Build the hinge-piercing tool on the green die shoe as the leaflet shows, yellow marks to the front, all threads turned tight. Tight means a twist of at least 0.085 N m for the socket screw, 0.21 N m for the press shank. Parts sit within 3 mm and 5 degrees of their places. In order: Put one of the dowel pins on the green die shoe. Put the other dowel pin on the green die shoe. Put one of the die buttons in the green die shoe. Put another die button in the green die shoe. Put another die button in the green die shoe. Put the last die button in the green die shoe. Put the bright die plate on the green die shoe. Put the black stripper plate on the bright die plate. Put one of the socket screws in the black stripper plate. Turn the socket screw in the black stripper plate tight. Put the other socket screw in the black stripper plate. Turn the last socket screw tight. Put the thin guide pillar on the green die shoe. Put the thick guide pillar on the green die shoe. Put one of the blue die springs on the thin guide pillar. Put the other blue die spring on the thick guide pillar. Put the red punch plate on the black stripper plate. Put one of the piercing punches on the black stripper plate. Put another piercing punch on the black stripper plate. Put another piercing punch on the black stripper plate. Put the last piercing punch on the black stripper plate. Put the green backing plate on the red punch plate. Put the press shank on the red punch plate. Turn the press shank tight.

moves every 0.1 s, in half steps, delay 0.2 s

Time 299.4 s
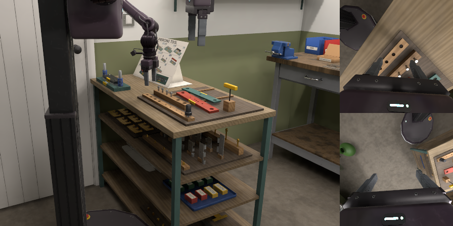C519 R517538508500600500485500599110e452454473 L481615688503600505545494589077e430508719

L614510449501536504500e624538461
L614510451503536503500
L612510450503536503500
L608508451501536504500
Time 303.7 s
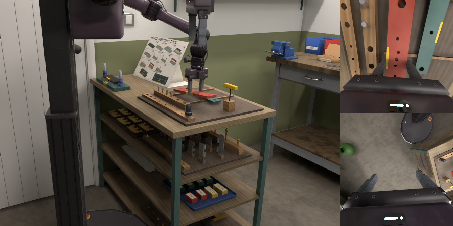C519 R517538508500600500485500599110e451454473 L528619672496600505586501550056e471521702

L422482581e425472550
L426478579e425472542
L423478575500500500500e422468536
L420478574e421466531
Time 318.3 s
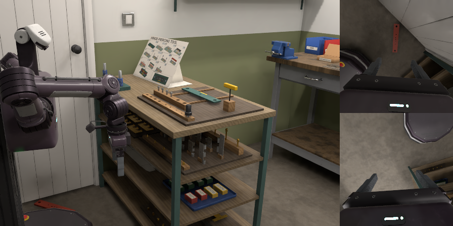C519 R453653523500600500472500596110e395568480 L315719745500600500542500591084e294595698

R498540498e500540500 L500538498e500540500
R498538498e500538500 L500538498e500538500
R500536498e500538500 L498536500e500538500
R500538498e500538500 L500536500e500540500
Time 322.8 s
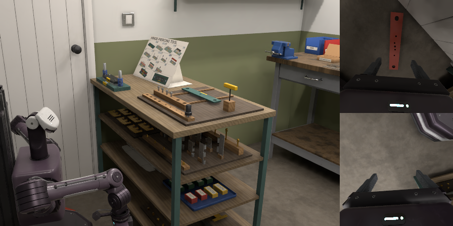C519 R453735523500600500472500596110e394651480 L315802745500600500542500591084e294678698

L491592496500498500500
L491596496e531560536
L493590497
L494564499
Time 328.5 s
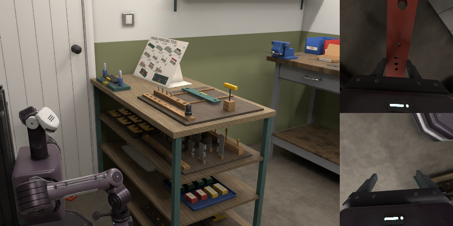C519 R453734523500600500472500596110e394650480 L321805729500600500540500591056e306665703

R500472498e502470500 L500460500e499466496
R500466498e500466500 L500454500e499460496
R500460498e500460502 L500450500e499454496
R500454498e498456502 L500444500e499450494
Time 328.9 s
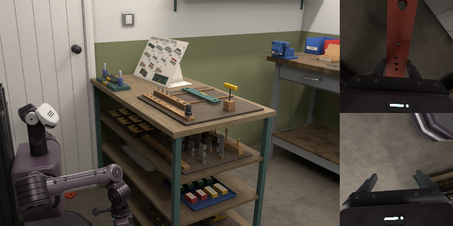C519 R453728523500600500472500596110e394644480 L320799729500600500540500591056e306659703

R500450498e498454502 L500438500e496446491
R500450498e498454502 L500438498e496446491
R500456498e500458500 L500446498e499452496
R500458500e500458500 L500448500e499454496
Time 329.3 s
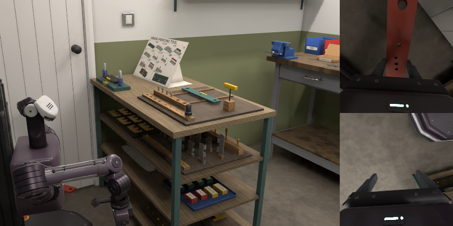C519 R453718523500600500472500596110e393634481 L320789729500600500540500592056e305648702

R500460500e500458502 L500448500e499454496
R500460498e500460500 L500448500e499454496
R499464496e502462500 L500452498e500456498
R500462498e500460500 L500450498e499456496
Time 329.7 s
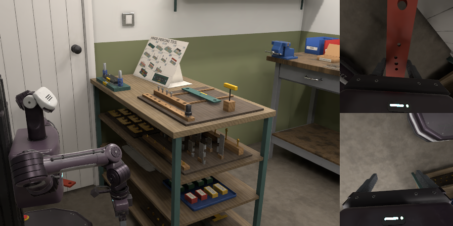C519 R453708523500600500472500596110e393625481 L321779729500600500540500592056e306639702

R500462498e500460500 L500450500e499456496
R500462498e500460500 L500452500e499456496
R500460498e500460500 L500450500e499456496
R500460498e500460500 L500448498e497454495
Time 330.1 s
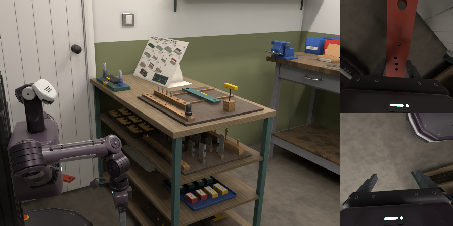C519 R453700523500600500472500596110e393616481 L321771729500600500540500592056e306631702

R499460496e500460500 L498448498e499454496
R499462496e500460500 L498452498e500456498
R500462498e502460500 L500452500e500456498
R500458498e500458502 L500446500e499454494
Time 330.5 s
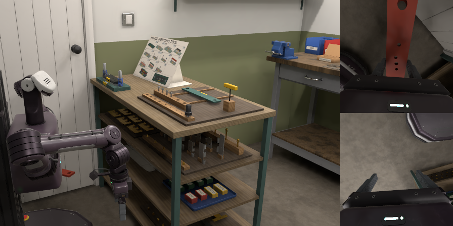C519 R453691523500600500472500596110e393607480 L320762729500600500540500591056e306622702

R500462498e500460500 L500450500e499456496
R500460498e500460500 L500450498e499456496
R498460498e500460500 L500450498e499454496
R500460498e500460500 L500448498e499454496
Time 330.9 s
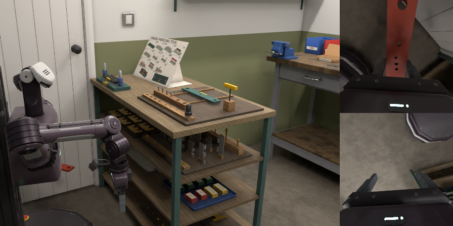C519 R453682523500600500472500596110e393599481 L321753729500600500540500592056e306613702

R499462496e502460500 L500450498e497456497
R499460496e500458500 L500448500e497454497
R500458498e500456502 L498446500e499452494
R500460498e500458502 L500448498e499454496
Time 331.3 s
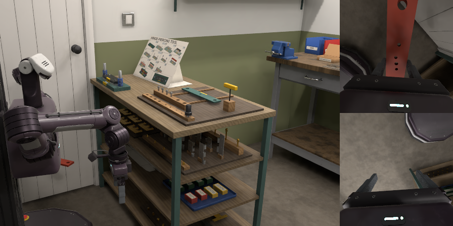C519 R453673523500600500472500596110e393589480 L321744729500600500540500591056e306604702

R500462498e502460500 L500452498e500456498
R500462498e502460500 L500450498e500456498
R499460496e500460500 L498448500e499454496
R497458497e500460500 L500448498e499454494
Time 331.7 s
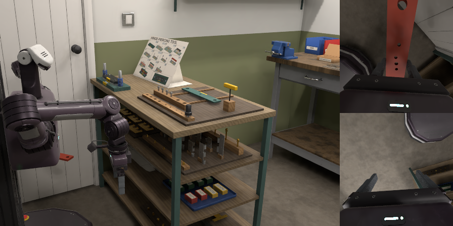C519 R453664523500600500472500596110e394580481 L321735729500600500540500592056e306595702

R497460497e500460500 L500448498e499454496
R500460498e500458502 L500448498e499454496
R500462498e502460502 L500450500e499456496
R500462498e502460500 L500450498e499456496
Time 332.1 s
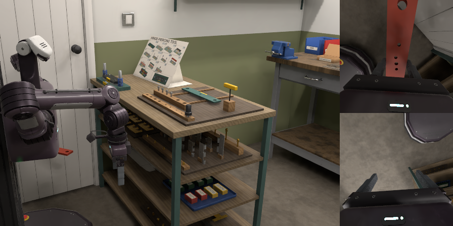C519 R453655523500600500472500596110e393572480 L321726729500600500540500592056e306586702

R499460496e500458500 L500450498e499454496
R499458496e500458502 L500448498e499454496
R499458496e500460500 L500448498e499454494
R499460496e500460500 L500448498e499454494
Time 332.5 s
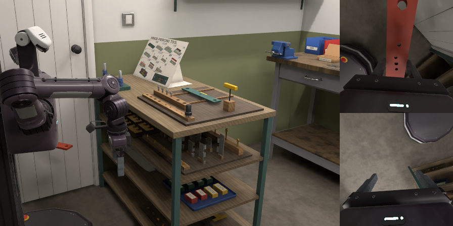C519 R453646523500600500472500596110e393563480 L321717729500600500540500592056e306577702

R500464498e502460500 L498452498e500458498
R500470498e506462499 L498460498e500462502
R500478498e504470499 L500468498e500470502
R499484496e502480500 L502472498e500478498
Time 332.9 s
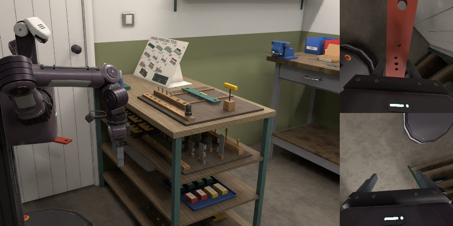C519 R453638523500600500472500596110e394554480 L320709729500600500540500592056e306569703

R497490497e500490500 L500476500e500490500
hold
hold
hold
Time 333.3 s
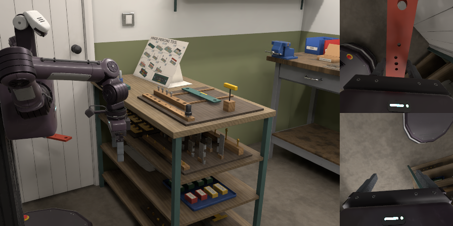C519 R453635523500600500472500596110e394551480 L321706729500600500540500591056e306566703

R499496496 L500486498
R499492496e500492502 L500482498e499488494
R499486496e500484502 L498474498e499480496
R499480496e502478500 L498468498e499472496
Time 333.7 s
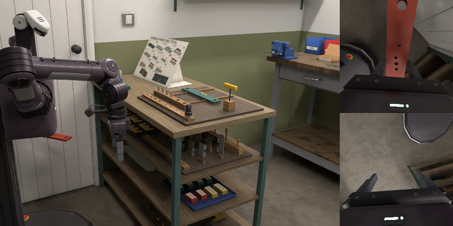C519 R453634523500600500472500596110e394551480 L321705729500600500540500591056e306566703

R499474496e502472500 L500462498e499468496
R500468498e502466502 L500456498e499462496
R500462498e500460502 L500450498e499456494
R499456496e498458502 L500444498e496452493
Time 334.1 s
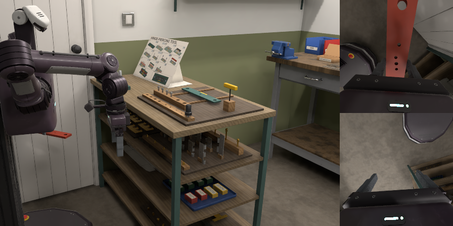C519 R453629523500600500472500596110e394545480 L321699729500600500540500591056e306560703

R499450496e498456502 L500440498e496448491
R499452496e500458500 L500442498e498450492
R499456496e500458500 L499446496e499452496
R499458496e500456502 L499446496e499452496
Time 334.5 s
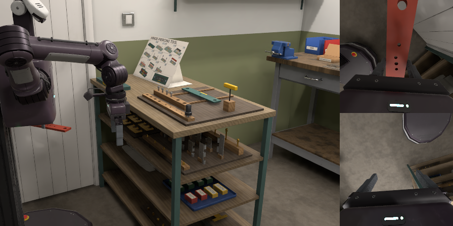C519 R453618523500600500472500596110e393536480 L321689729500600500540500591056e306550702

R499460496e500458502 L498448498e499454496
R499460496e500460502 L500450498e499456496
R499462496e502462500 L500452498e499458496
R499460496e502460500 L500450498e499454496
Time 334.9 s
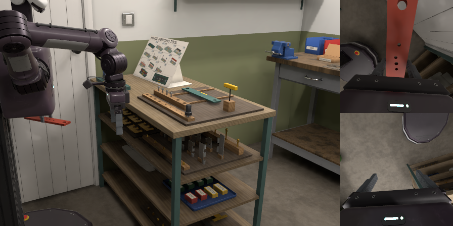C519 R453609523500600500472500596110e393526481 L321680729500600500540500592056e306541702

R499458496e500458502 L500446498e499452496
R499460496e500458502 L500448498e499454496
R499462496e502460500 L497452497e499456496
R497460497e502458500 L499448496e499454496
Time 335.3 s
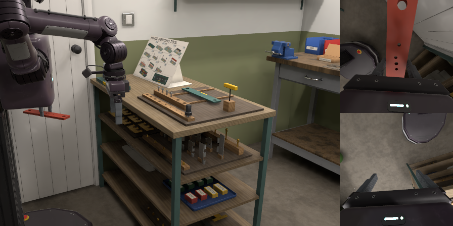C519 R453600523500600500472500596110e393517481 L321671729500600500540500592056e306532702

R499456496e500456502 L500444498e499450494
R499462496e502460502 L500450498e499456496
R499464496e502462500 L497452497e500458498
R499460496e500458502 L500448498e499454496
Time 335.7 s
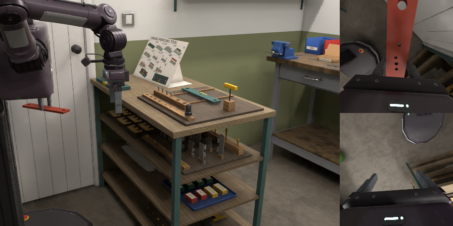C519 R453591523500600500472500596110e393508480 L321662729500600500540500592056e306523702

R499458496e500458502 L500446498e499454494
R499460496e500460500 L500450498e499456496
R499460496e502460500 L499450496e499456496
R499462496e502460500 L499450496e499456496
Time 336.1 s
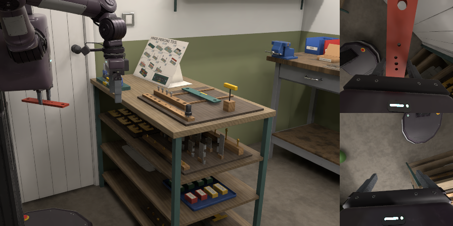C519 R453582523500600500472500596110e393500481 L321653729500600500540500591056e306514702

R499460496e500458502 L500448498e499454496
R497460497e500460502 L500448498e499456496
R497462497e500462500 L498450498e499456496
R499462496e502462500 L497452497e499458496
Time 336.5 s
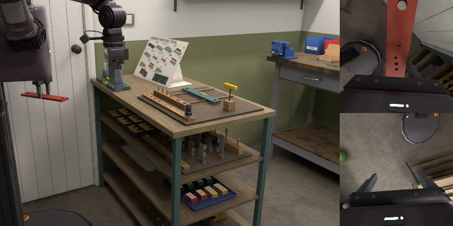C519 R453573524500600500472500596110e393491481 L321644729500600500540500592056e306505702

R499460496e502460502 L499450496e497456497
R499458494e500458502 L499448496e499454496
R499462494e500460500 L500450498e500456498
R499464496e502460500 L500452498e500456498
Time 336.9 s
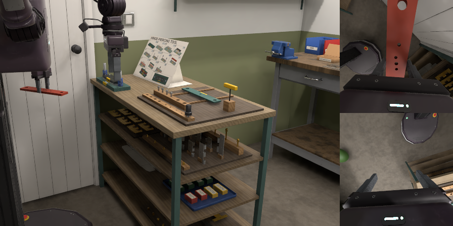C519 R453564524500600500472500596110e393482481 L321635729500600500540500591056e306496702

R499460496e502458502 L500448498e499454496
R499460496e500458502 L497448497e499454496
R499460494e500460500 L499450496e499456496
R497462495e502460500 L499450496e497456497
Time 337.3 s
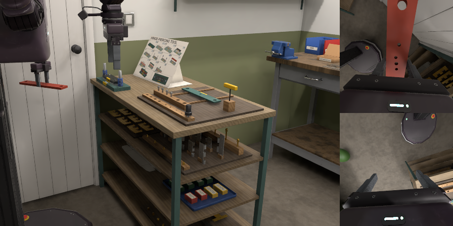C519 R453556524500600500472500596110e393473481 L321626729500600500540500592056e306487702

R499458496e502458500 L499446496e499454496
R499458496e500456502 L497446497e499452496
R499458496e500458502 L499448496e499454496
R499462494e502460500 L500452498e500458498
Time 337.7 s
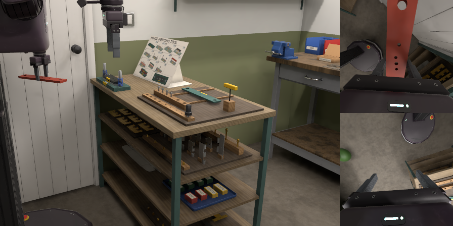C519 R453547524500600500472500596110e393464480 L321617729500600500540500591056e306478702

R499468494e504462499 L500456498e500460502
R499474496e504466499 L499464496e500466502
R497482497e504476499 L499470496e500474500
R497488495e502486500 L500476498
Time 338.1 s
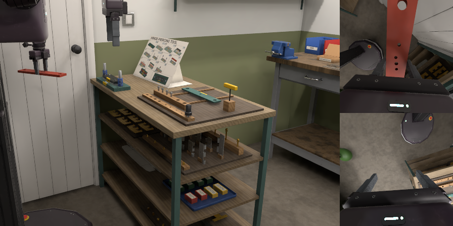C519 R454539524500600500472500596110e394456480 L321610729500600500540500592056e306471703

L498482498
hold
R499498496
L499486496
hold
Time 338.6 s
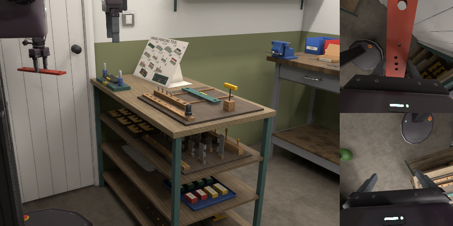C519 R453538524500600500472500596110e394454480 L321609729500600500540500592056e306469703

R499500496500500500460
R502498508500498500460e505486513 L511486493502506502500
R503496524500498500460e511478522 L524484488506514501500
R509492549502496500500e527476529 L547482481510526500500
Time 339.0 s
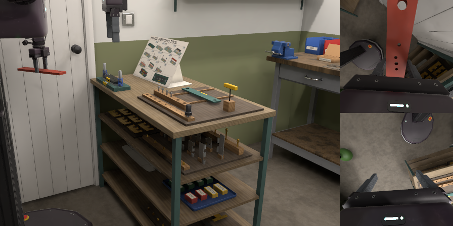C519 R454538525500600500471500596110e395453481 L321608729499600500542500591056e306469703

R516490570502492500500 L566478473513534503500
R518490580502492500460 L587476466515542503500
R519490584502492500464 L596476462517548502500
R520488586502490500500e562492545 L598474461519550502500
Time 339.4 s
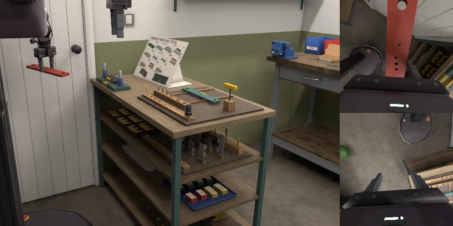C519 R457536539500600500467500594070e403447489 L335606724498599511564493577056e308468704

R518486586502490500500e568504544 L595474460519550502500
R517486584502492500500e563502551 L596474462519550502500
R517488584502492500500e562504556 L597474459517550502500
R514490577502492500500e553504553 L598474461517548502500
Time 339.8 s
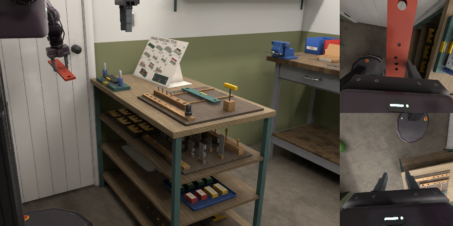C519 R461533559500600499461500592045e416446500 L357603716503597525589486544056e312473709

R513490565502494500500e544508547 L598474461519548502500
R508492545502496500500e533506538 L599474459518550500500
R504494526502496500500e518502527 L599474457519550502500
R500496510 L598472453521550501500
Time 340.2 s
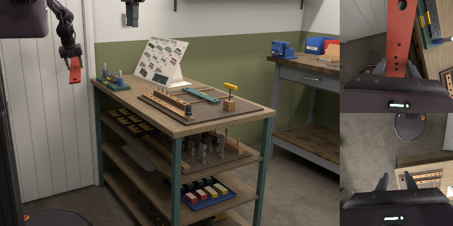C519 R465532575500600500456500590045e426447510 L379599709512593536599485504056e320486716

L595472449521550501500
L592474444519552502500
L587474439519552502500
L570476447516542500500e577566497
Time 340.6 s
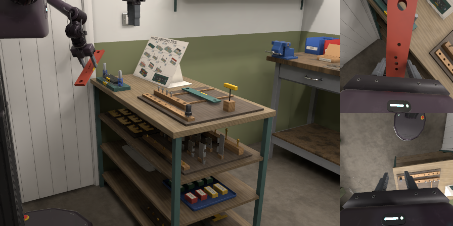C519 R465531577500600500455500590045e426447512 L401595699525587541592491463056e335507721

L548482458515530501500e565548495
L539484462513526501500e561524496
L534486461510526500500e569498498
L536484461507526494500e548482503
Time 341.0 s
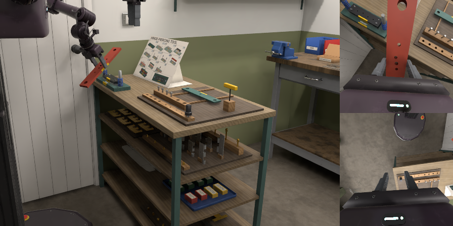C519 R465531577500600500455500589045e427446512 L414593689536583542578498438056e350518719

L534482459502524489500e505482505
L533482457499522486500e475482508
L531484456498522484500e463478509
L529482456498522484500e465474508
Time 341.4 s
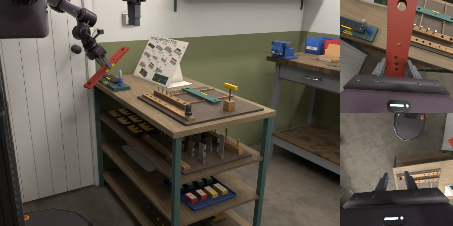C519 R465531577500600500455500589045e426447512 L424592679550579535563495422056e353514720

L527480457496522484500e471472507
L529480456496520484500
L529480454496520482500
L526480453496522482500
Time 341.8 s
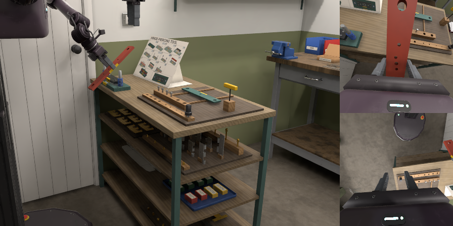C519 R465531577500600500455500589045e426447512 L430590672561575526550489414056e348510721

L531478439497528478500
L541474419496536472500
L544472404495542470500
L543470394495544468500
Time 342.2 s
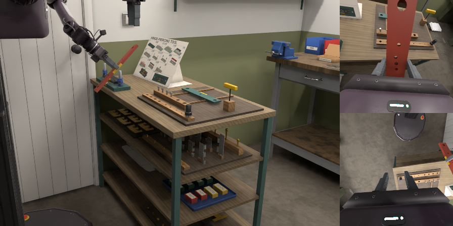C519 R465531577500600500455500589045e426447512 L439588657577564506523480405056e353512721

L541470386492546467500
L537470385490546467500
L535470385492546467500e562522475
L533468386492548467500
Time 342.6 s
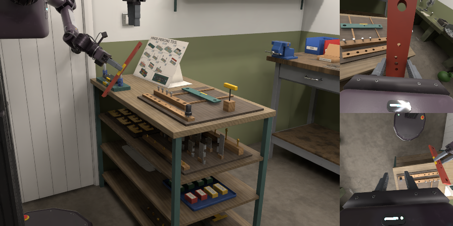C519 R465532577500600500455500589045e426447512 L448585636585548479489476403056e366519717

L533466386490548467500
L532468388490546467500
L527468387490546467500e570518455
L528466389491546469500
